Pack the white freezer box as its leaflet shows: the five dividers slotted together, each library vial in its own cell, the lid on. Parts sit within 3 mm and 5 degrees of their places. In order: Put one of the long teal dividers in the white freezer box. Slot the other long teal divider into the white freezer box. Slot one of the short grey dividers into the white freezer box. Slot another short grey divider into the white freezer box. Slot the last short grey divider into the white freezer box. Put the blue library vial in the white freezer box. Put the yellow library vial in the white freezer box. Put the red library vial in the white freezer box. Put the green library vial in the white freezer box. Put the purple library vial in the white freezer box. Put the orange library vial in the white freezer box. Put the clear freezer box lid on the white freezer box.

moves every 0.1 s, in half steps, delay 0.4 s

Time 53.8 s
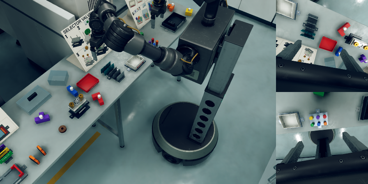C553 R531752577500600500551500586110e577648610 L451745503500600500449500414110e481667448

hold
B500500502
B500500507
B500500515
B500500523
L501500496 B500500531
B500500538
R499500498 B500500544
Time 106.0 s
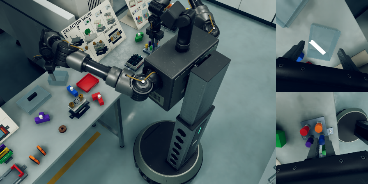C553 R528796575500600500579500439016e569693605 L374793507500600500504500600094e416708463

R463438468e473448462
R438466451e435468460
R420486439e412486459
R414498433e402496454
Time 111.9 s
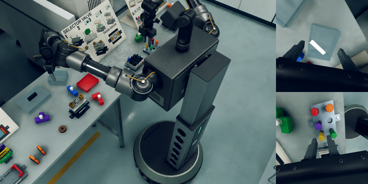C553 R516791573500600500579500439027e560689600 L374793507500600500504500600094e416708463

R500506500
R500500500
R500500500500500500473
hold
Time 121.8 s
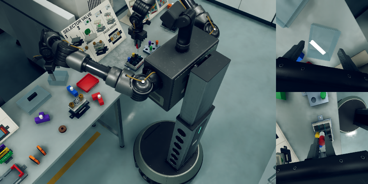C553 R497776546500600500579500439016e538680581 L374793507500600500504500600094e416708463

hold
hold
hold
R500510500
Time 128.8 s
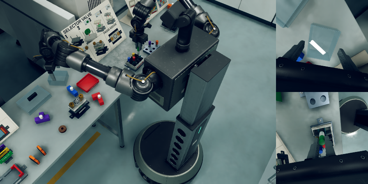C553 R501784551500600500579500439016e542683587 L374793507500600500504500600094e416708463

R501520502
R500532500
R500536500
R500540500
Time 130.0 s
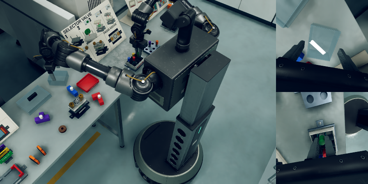C553 R501796551500600500579500439016e537693588 L374793507500600500504500600094e416708463

R501500502500500500511
hold
hold
hold
R500492500
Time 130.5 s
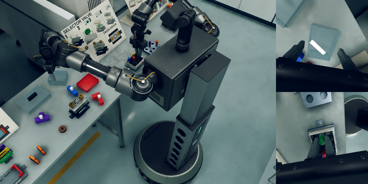C553 R501796551500600500579500439016e538693588 L374793507500600500504500600094e416708463

R499476498
R507460510e520464498
R520452528
R536460551
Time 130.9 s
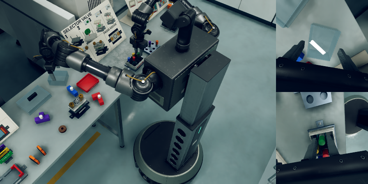C553 R501796552500600500579500439027e538693588 L374793507500600500504500600094e416708463

R548480569
R556496580
R556500583
R553502575
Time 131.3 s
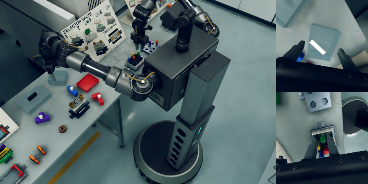C553 R505787557500600500579500439027e546686591 L374793507500600500504500600094e416708463

R548504569e568502528
R537512552
R518522529
R507524510
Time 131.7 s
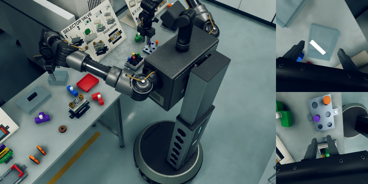C553 R516787573500600500579500439027e562687600 L374793507500600500504500600094e416708463

R501514502
hold
hold
hold
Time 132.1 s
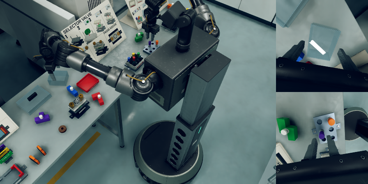C553 R521790580500600500579500439027e568689604 L374793507500600500504500600094e416708463

R500514500
R500526500
R500530500
R500526500
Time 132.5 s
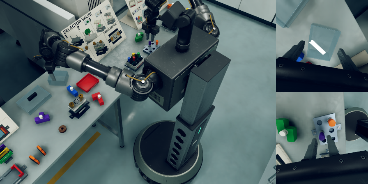C553 R521791580500600500579500439027e568689604 L374793507500600500504500600094e416708463

R500516500
hold
hold
R502500499500500500473
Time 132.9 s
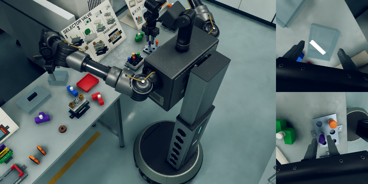C553 R521796580500600500579500439027e566693605 L374793507500600500504500600094e416708463

hold
R500500500
hold
hold
hold
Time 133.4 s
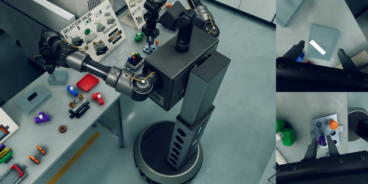C553 R521797580500600500579500439024e566694605 L374793507500600500504500600094e416708463

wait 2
R500480500
R500458500
R502430499
R499416496
R491418480e506438471
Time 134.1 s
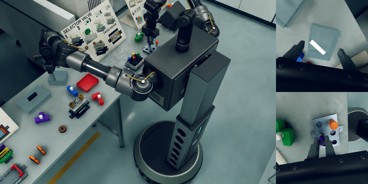C553 R521797580500600500579500439016e566693605 L374793507500600500504500600094e416708463

R478436459
R461464434
R451488417
R449500406
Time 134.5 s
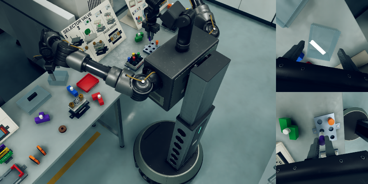C553 R521782580499600500579500439016e570683601 L374793507500600500504500600094e416708463

R449500406
R449500406e419492444
R449500406e420492439
R450500408e425496438
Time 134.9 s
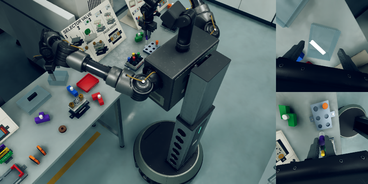C553 R514776568500600500579500439016e562678595 L374793507500600500504500600094e416708463

R452502411e430502439
R463514433
R476526456
R488536479
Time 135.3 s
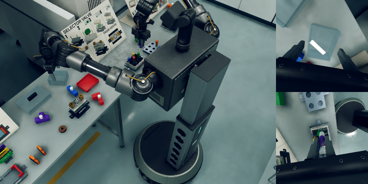C553 R502776546500600500579500439016e541677581 L374793507500600500504500600094e416708463

R498536494
R503524500
R501510502
hold
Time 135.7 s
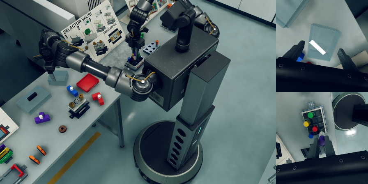C553 R495780534500600500579500439016e531680574 L374793507500600500504500600094e416708463

hold
hold
R500510500
R500520500
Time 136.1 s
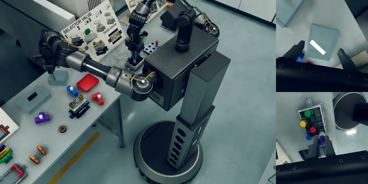C553 R495784534500600500579500439016e530683574 L374793507500600500504500600094e416708463

R499530498
R500534500
R500538500
R500536500
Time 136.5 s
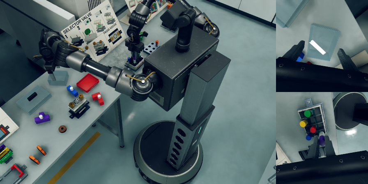C553 R495786533500600500579500439016e529684574 L374793507500600500504500600094e416708463

R500528500
R500518500
R502508499
hold
